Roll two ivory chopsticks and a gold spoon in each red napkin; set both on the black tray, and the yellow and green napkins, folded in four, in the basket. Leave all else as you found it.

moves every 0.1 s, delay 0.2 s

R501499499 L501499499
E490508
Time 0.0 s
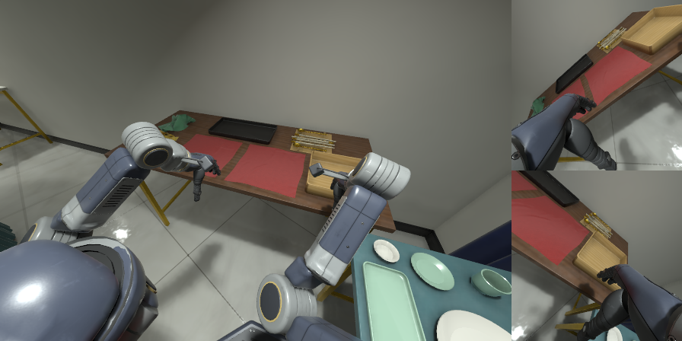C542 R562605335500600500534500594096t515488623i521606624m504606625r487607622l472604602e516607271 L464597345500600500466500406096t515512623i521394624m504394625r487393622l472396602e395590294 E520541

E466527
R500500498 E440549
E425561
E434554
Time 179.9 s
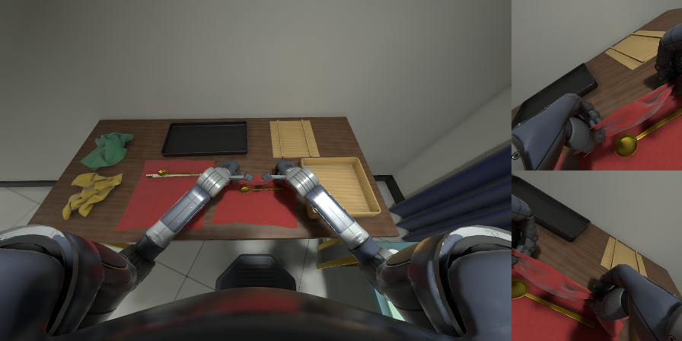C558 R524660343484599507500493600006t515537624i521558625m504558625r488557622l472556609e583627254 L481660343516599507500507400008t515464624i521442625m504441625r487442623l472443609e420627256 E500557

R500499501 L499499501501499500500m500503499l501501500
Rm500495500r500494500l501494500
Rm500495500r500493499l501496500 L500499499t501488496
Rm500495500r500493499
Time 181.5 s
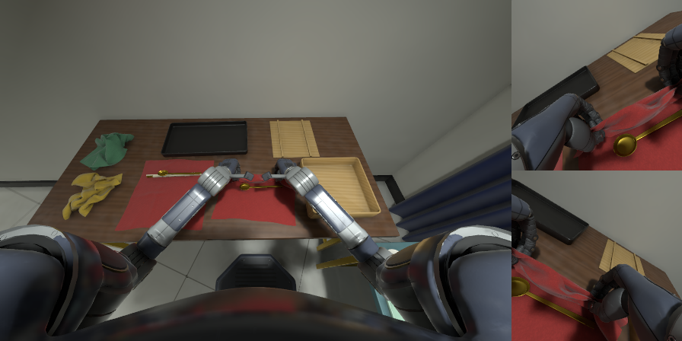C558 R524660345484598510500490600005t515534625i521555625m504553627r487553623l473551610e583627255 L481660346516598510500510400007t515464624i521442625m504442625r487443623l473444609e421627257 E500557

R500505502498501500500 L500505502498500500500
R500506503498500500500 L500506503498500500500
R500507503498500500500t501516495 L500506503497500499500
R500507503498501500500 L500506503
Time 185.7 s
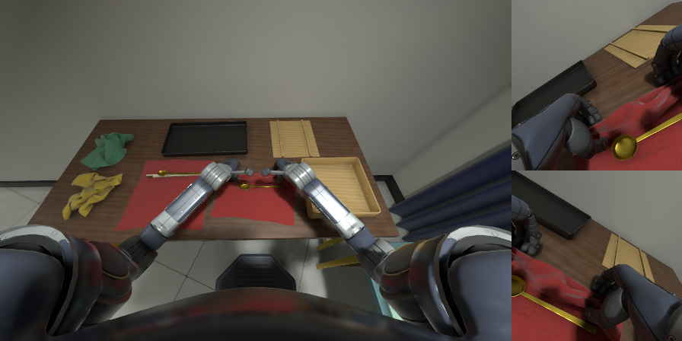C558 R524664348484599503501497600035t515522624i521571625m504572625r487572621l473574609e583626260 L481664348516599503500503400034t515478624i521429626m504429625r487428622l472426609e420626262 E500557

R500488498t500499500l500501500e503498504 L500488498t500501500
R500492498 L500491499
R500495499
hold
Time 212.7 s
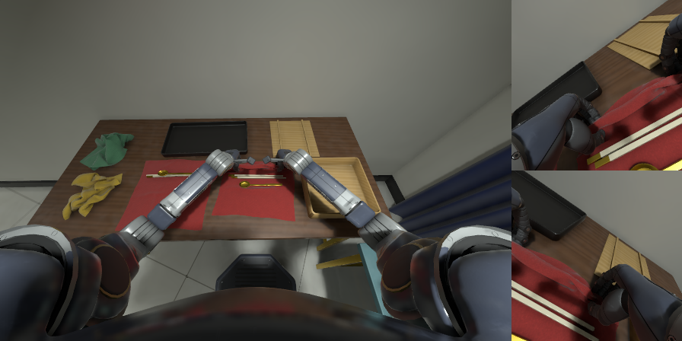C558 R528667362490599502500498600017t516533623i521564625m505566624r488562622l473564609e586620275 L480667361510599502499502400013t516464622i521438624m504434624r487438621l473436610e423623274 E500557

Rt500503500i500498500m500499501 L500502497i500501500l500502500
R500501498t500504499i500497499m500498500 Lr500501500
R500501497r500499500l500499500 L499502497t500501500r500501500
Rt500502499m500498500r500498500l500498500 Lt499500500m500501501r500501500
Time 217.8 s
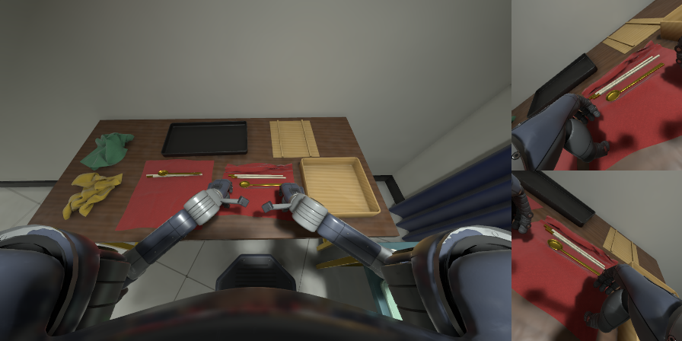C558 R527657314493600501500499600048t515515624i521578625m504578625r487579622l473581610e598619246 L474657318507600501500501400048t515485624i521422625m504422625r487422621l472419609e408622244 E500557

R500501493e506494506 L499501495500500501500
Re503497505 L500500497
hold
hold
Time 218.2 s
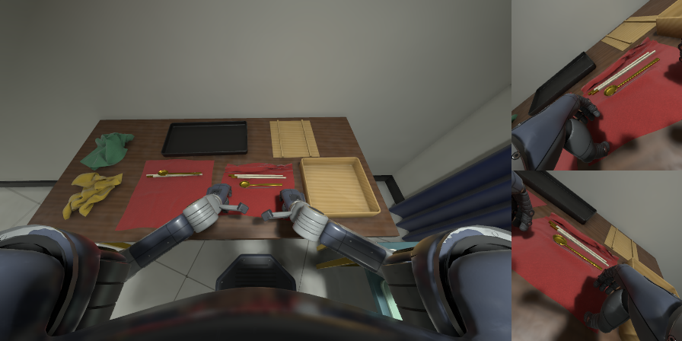C558 R528658310494600501501499600050t515515624i521579625m504579625r487580622l473581610e601617247 L474658315506600501499501400050t515486624i521421625m504421625r487421621l472418610e404619245 E500557

hold
R500502500 L500502499
R500506501 L500506500
R500510501 L500510500
R500512502 L500512500
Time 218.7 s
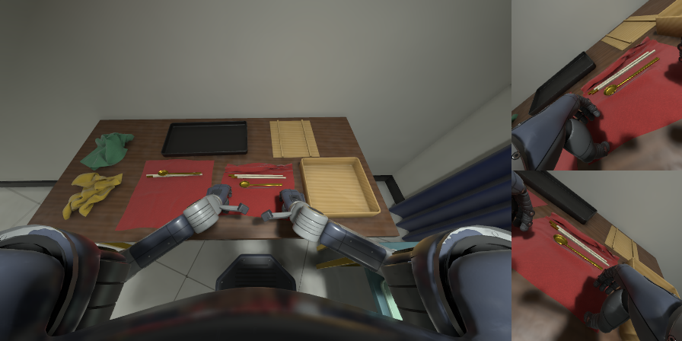C558 R528659310494600501500499600050t515515624i521579625m504579625r487580622l473581610e601617248 L474659315506600501500501400050t515486624i521421625m504421625r487421621l472418610e404619245 E500557

R500512502 L500512500
R500510501 L499511500e496496505
R500507500 L499508500e494495508
R500506499 L500505500e495496508
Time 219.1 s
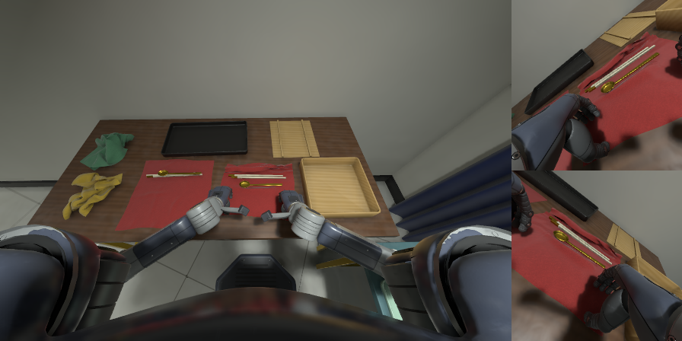C558 R528664311494600501500499600050t515515624i521579625m504579625r487580622l473581610e601617248 L474664315506600501500501400050t515486624i521421625m504421625r487421621l472418610e404619245 E500557

R500505499 L500504500
R500503499 L500503499
R500502499 L500503499
R500503499 L500503499
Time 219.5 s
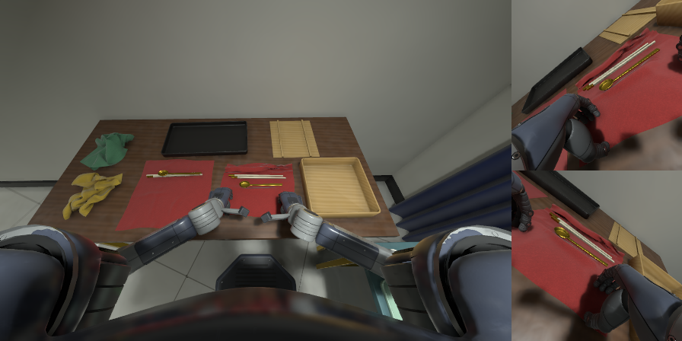C558 R527667311494600501501499600050t515515624i521579625m504579625r487580622l473581610e601617248 L474667315506600501500501400049t515486624i521421625m504421625r487421621l472418610e402617248 E500557

Rm501500500
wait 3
Rt500502500i500499500r500494500l500495500 Lt500497500i500501500r500506500l500506500
Rt501507500i500496500m500499500 Lt501493500i500504500m500502500
Rt501511499i500494499m500498500 Lt501489499i500506499
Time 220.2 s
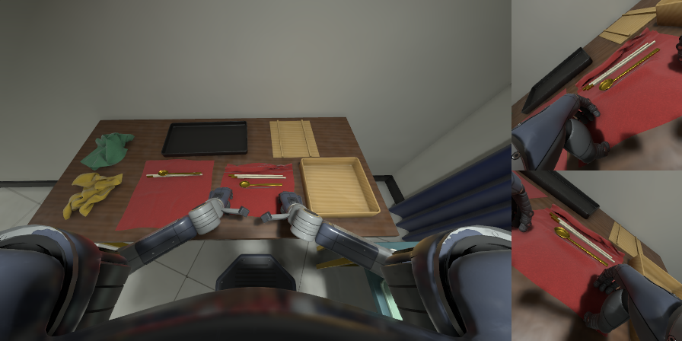C558 R527667311494600501500499600050t515515624i521579625m504579625r487580622l473581610e601617248 L474667316506600502500502400050t515486624i521421625m504421625r487421621l472418610e402618248 E500557

Rt501511499m500497500r500498500l500498500 Lt501489499m500503500l500502499
R501503500t500509499i500496500m500496500r500497500l500497500 Lt500491499i500504500m500504500r500502500l501503500
Rt500506499i500497500m500496500r500497500l500496500 L500503499i500503500m500505500r500503500l500504500
Ri500496500m500496500r500496500l500496500 Lt500496500i500504500m500505500r500504500l500504500
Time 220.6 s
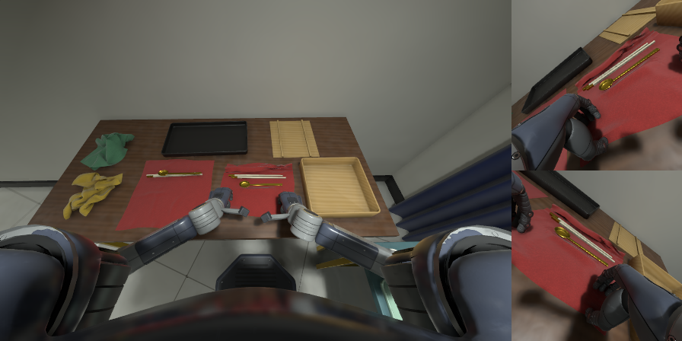C558 R527667311494600501500499600038t516523623i521574625m504578625r487574622l473576610e601617248 L474667316506600502500502400037t516477623i521427625m504422625r487426621l472424609e402618248 E500557

Rt500501500i500498500m500496500r500497500l500497500 Lt500499500i500502500r500504500l500503500
Rt500498501r500497500l499497500 Lt500501500r500503500l500503500
Rt500500501i500499500r500498500 Lm500502500r500503500
Rm500498501r500498500l500498500 Lt500503501m500501501r501500500l500501500
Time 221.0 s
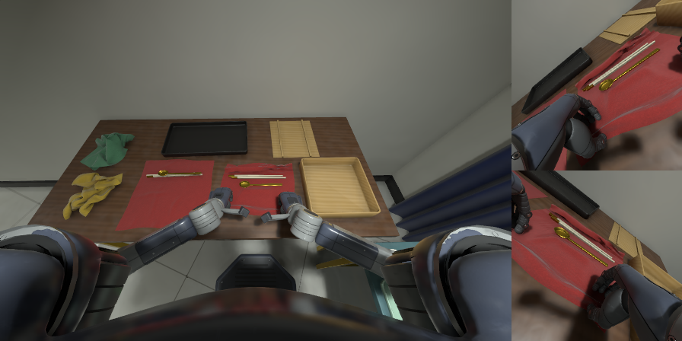C558 R527667311494600502500498600028t516528623i521570625m505573624r487569622l473572610e601617248 L474667316506600502500502400028t515472623i521431625m504427624r487431621l472429609e402618248 E500557

Rt499499501l500498500 Lt500504501i500499500r500497500l500497500
Rr500498500l500498500 Lt500506502i500498501r500495500l500495500
Rt500503500i500497500m500497500r500498500l500498500 Lt500502501i500499501m500499501r500502500l500501500
Rt500503499r500498500 Lt500497500i500502500m500501500
Rr500498500l500498500 Lt500492499i500506499m500502500r500504500l500504500
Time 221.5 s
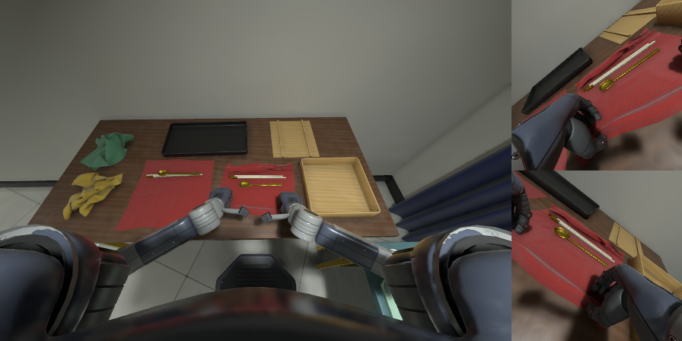C558 R527667311494600502500498600026t516529624i521569625m505571625r487566622l472568610e601617248 L474667316506600502500502400030t515474623i521429625m504429625r487430621l472428609e402618248 E500557

Rt499500500m499498500r500498500l500498500 Lr500502500
Rt500503500i500498500 Lt500493499i500504499m500503500r500502500l500502500
Rt500504499i500497499m500498500 Li500503499m500503500r500502500l500503500
Rt500505499i500497499m500498500r500499500l500499500 Lt500497499m500503500r500502500
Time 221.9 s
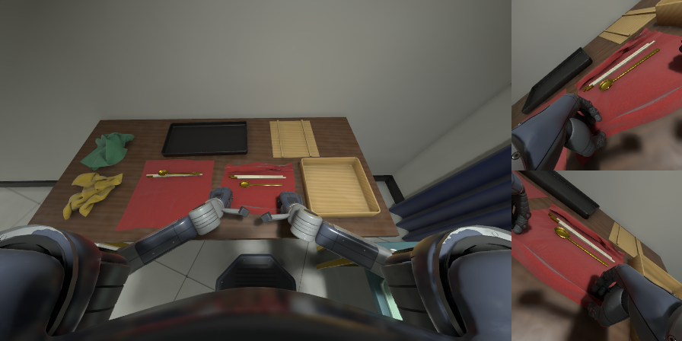C558 R527667311494600502500498600021t516532623i521566625m504568624r487564622l472566610e601617248 L474667316506600502499502400021t515468623i521434625m504430624r488434621l472431609e402618248 E500557

Rm500498500l500498500 Li500502500r500502500l501502500
Ri500498500r500499500
Rt500501500m500499501r500499500 Lt500499500m500501501r500501500l500501500
Rt500501500m500499501r500499500 Lt500499500i500501500m500502501r500501500l500501500
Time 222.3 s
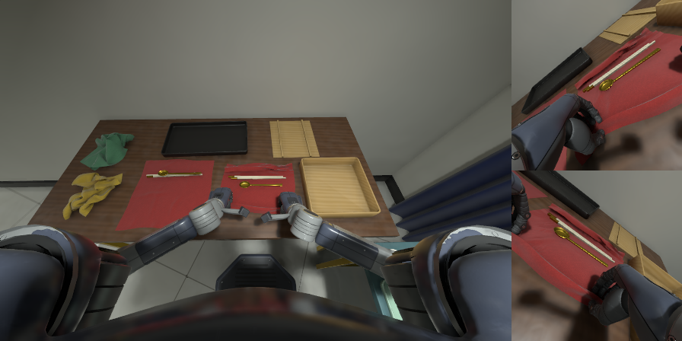C558 R527667311494600502500498600014t516536622i521563624m504566624r487562622l473564610e601617248 L474667316506600502500502400014t516463622i521437624m504433624r488436621l472434609e402618248 E500557

Rt500502500i500499500m500498501r500498500l500499500 Li500501500r500501500l500501500
Ri500499500 Lt500498500i500501500r500501500l500502500
Rt500502500i500498500l500498500 Li500501500m500501500r500501500
Rm500499501r500499500 Li500502500r500501500
Rt500502500i500498500m500498501r500498500l500498500 Lt500499500m500502501r500502500l500501500
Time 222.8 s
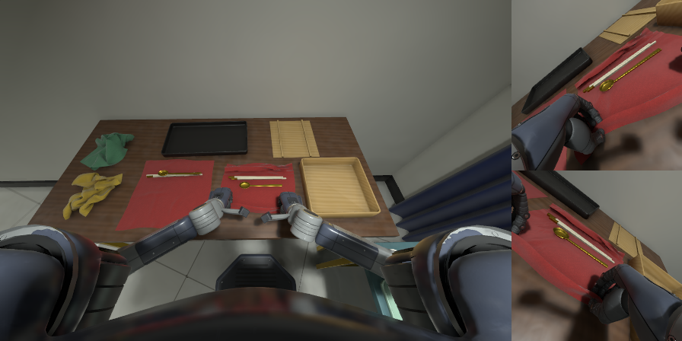C558 R527667311494600502500498600009t516538622i521560624m504563624r487560622l473563610e601617248 L474667316506600502500502400010t516462622i521439624m504435624r488438621l472437609e402618248 E500557

Lt500499500l500501500
Rt500502500i500498500r500498500l500498500 Lt500498500i500501500m500501501l500501500
Ri500498500m500499500r500498500 Li500501500m500501501r500501500l500502500
Rt500502499i500498500m500498500l500498500 Li500502500r500502500
Rr500498500 Lt500498500m500501501l500502500
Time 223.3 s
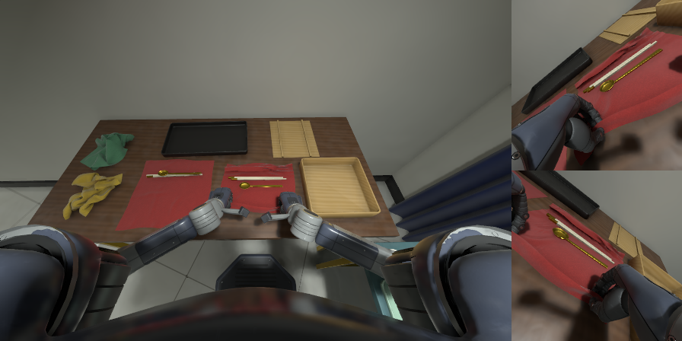C558 R527667311494600502500498600004t516541622i521558624m504561624r487558622l473560610e601617248 L474667316506600502500502400006t516460622i521440624m504437624r488440621l472438609e402618248 E500557

Ri500499500 Lm500501500r500502500
Rl500499500 Li500502499m500502500l500501500
Lt500498499r500501500l500501500
R500500498t500501500 L500501498i500502500r500501500
R500499498 L500499498
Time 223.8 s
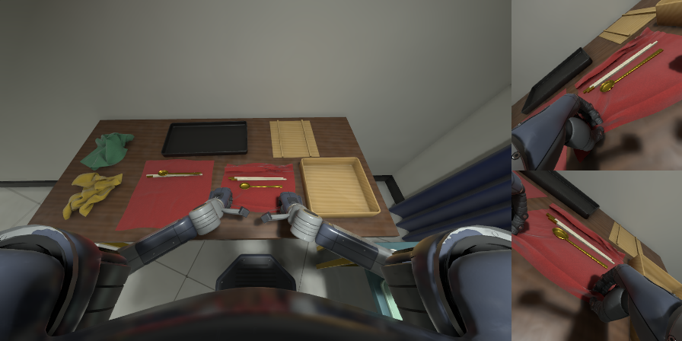C558 R527667311494600502500498600001t516542621i521556624m504559624r487555622l473558610e601617248 L474667316506600502500502400002t516458622i521443624m505439624r488443621l472441609e402618248 E500557

R500496497i500499500 L500496497
R500493497t500502500 L499493496l500501500
R500490496i500498499m500499500r500499500l500499500 L500491496t500498500m500501500r500501500
R500489496 L500489496
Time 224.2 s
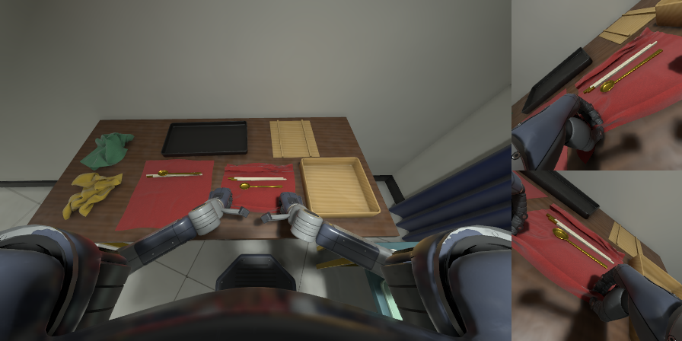C558 R527666310494600501500499600001t516542622i521556624m504559624r487555622l473557610e601616248 L474666315506600501500501400001t516458622i521443624m505440624r488444621l472441609e402617248 E500557

R501487496t500502499m500498500 L500487496
R500485496m500499500r500499500 L500485496t500498499i500502499m500501500r500501500l500501500
R500485495 L500485496i500503499
R500486496 L500486495t500498499
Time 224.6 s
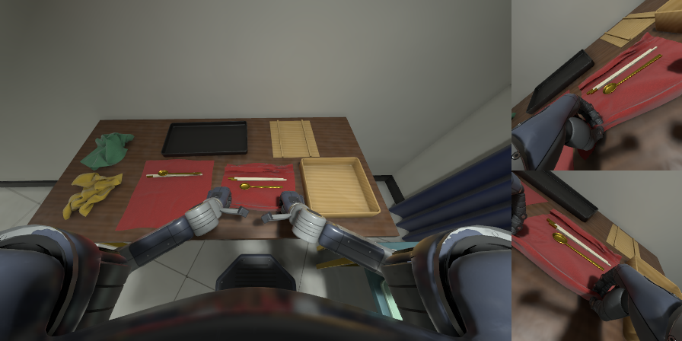C558 R528661309494600501500499600000t516542622i521557624m504557624r487555622l473557610e602616248 L473661314506600501500501400000t516457622i521443625m505441624r488444621l472442609e401617248 E500557

R500490497 L500490496
hold
hold
R500500499
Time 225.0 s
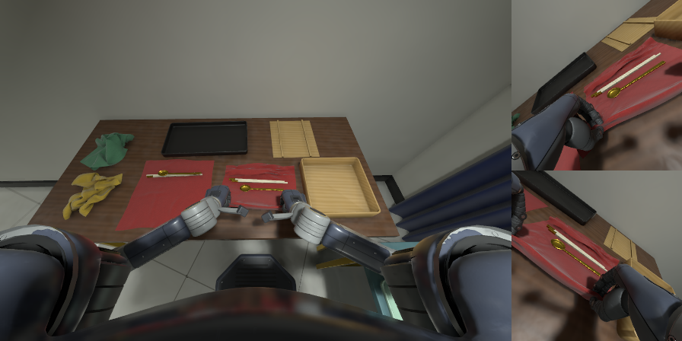C558 R528656308494600501501499600000t516542622i521557624m504557624r487554622l473557610e602616248 L473656312506600501500501400000t516457622i521443624m505442624r488445621l472443609e401617248 E500557

hold
hold
hold
R500498503 L501497503
R500495508 L501495507
